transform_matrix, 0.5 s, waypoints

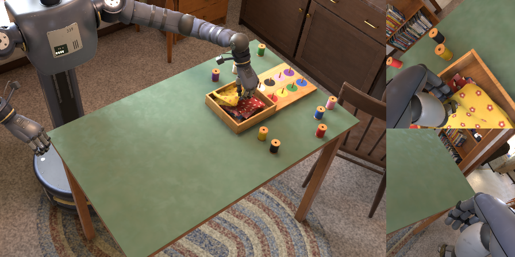R 472 -274 173, 7 5 -100, 81 57 9, 29, tips 15 25 124, 21 69 125, 4 69 125, -13 70 121, -27 72 110. L 609 493 103, -20 -1 -98, -98 -1 20, 0, tips 16 -48 121, 19 -60 126, 3 -56 125, -12 -51 122, -27 -53 109. Base. Camera 1472 -431 1310, -51 41 -75, 59 81 4
right matrix: -0.576 0.814 0.075 0.472 0.817 0.574 0.048 -0.274 -0.004 0.089 -0.996 0.173; gripper: 0.029; thumb: 0.015 0.025 0.124; index: 0.021 0.069 0.125; middle: 0.004 0.069 0.125; ring: -0.013 0.070 0.121; little: -0.027 0.072 0.110
left matrix: 0.007 -0.980 -0.200 0.609 -1.000 -0.006 -0.006 0.493 0.005 0.200 -0.980 0.103; gripper: 0.000; thumb: 0.016 -0.048 0.121; index: 0.019 -0.060 0.126; middle: 0.003 -0.056 0.125; ring: -0.012 -0.051 0.122; little: -0.027 -0.053 0.109
base: 0.000 0.000 0.000

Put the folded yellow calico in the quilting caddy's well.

right matrix: -0.576 0.814 0.075 0.472 0.817 0.574 0.049 -0.275 -0.003 0.089 -0.996 0.172; thumb: 0.015 0.024 0.124
left matrix: 0.006 -0.977 -0.214 0.651 -1.000 -0.005 -0.004 0.493 0.003 0.214 -0.977 0.080; thumb: 0.018 -0.067 0.111; index: 0.020 -0.040 0.118; middle: 0.004 -0.048 0.121
base: 0.000 0.000 0.001
